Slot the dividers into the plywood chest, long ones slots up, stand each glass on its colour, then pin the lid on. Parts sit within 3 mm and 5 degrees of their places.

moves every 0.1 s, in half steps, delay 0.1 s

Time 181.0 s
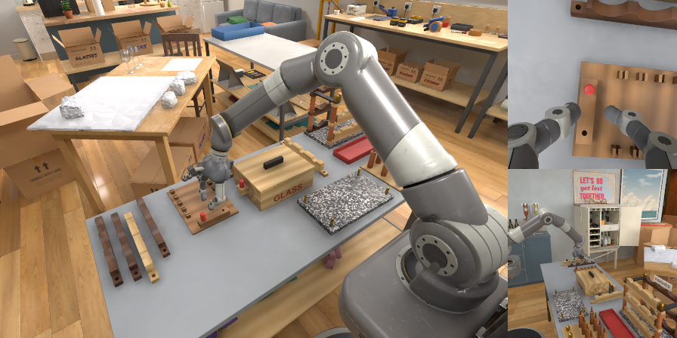C538 R452666425468593482441495581029t500473676i530625657m500525678r470625657e543543397

R481506482488502518500
hold
hold
hold
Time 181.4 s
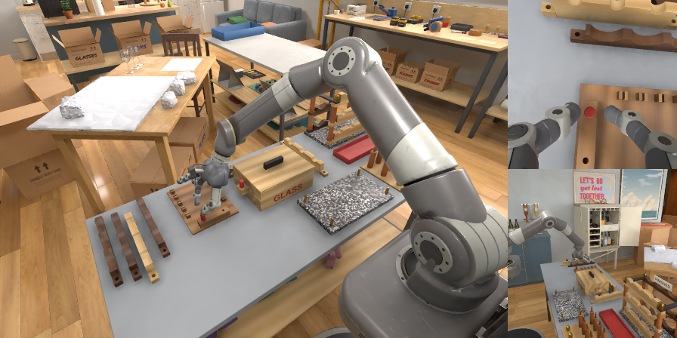C538 R448667422458588476443495582029t500473676i530625657m500525678r470625657e549548404

hold
hold
R500520500
R500540500500502500500
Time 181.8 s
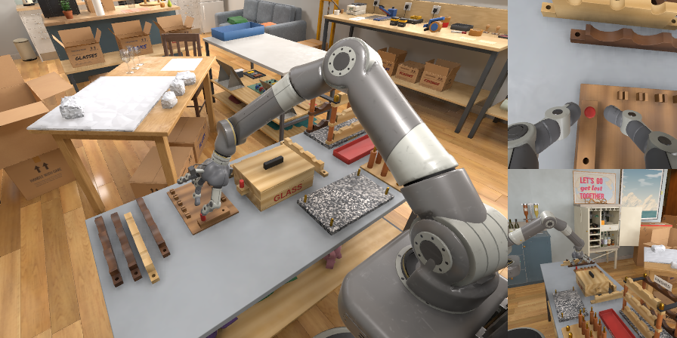C538 R448667422458587476443495582029t500473676i530625657m500525678r470625657e549548404

R500546500
R502538500t500505500m500496500
R502524500m500495500
R500508500t500505500m500495500
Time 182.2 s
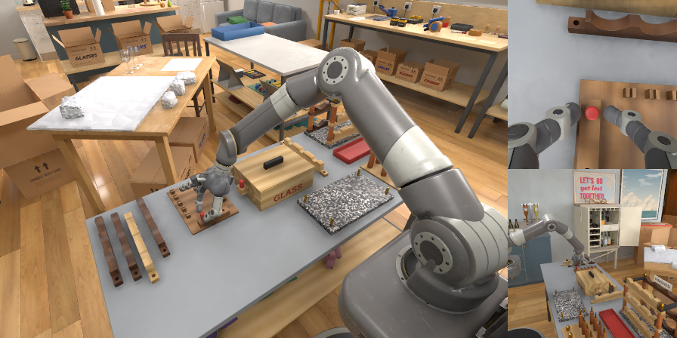C538 R449677422458588476443495582025t500475676i530625657m500523678r470625657e548553406

Rt500505500m500495500
Rt500505500m500495500
R500500500t500505500m500495500
Rt500501499m500498499
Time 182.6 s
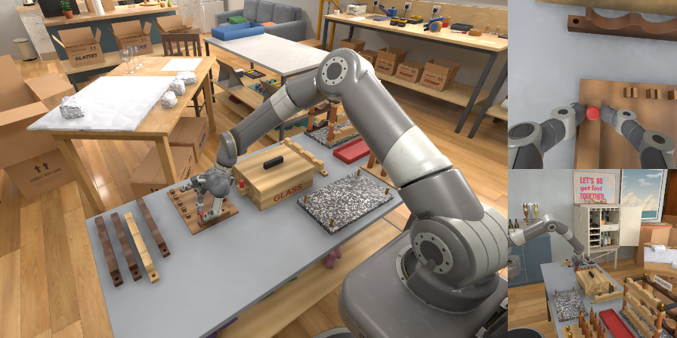C538 R449677422458587476443495582016t500480676i530625657m500518679r470625657e547554407

Rt500503498i500496503m500493497r500496503
Rt500504498i500493506m500492497r500493506
Rt500505498i500493506m500492497r500493506
Ri500492506r500492506
R500496500i500492506r500492506
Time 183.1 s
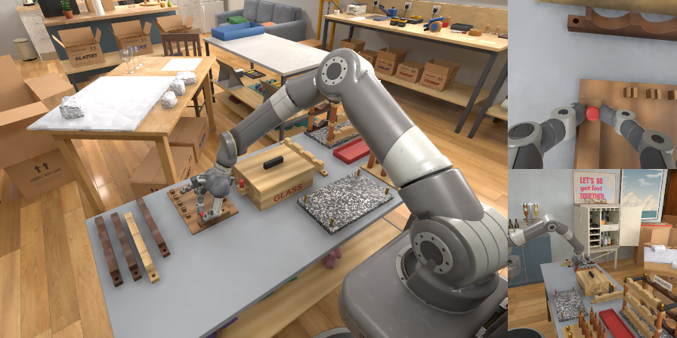C538 R449677422458588476443495582014t500480676i530618662m500517678r470618662e547554407

R500480500i500492506r500492506
R502460500i500492505r500492505
R509440505i500492505r500492505
R520430515i500494504r500492505
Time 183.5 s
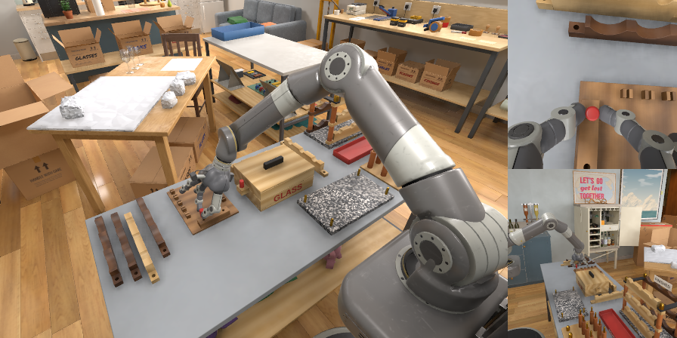C538 R449671422458587476444495582014t500480676i530608669m500517678r470608669e548551405

R548440538500504498500i500493504r500493504
R572454557
R586462567498504500500i500498501
R588468568498506500500i500498501e568488511
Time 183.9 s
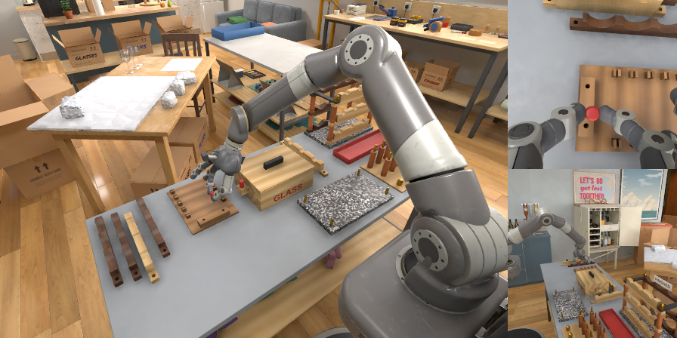C538 R461659431458588478445495584014t500480676i530601673m500517678r470601673e557542403

R590468568
R590468568500504500500
R590468568500506500500
R590470568500506498500
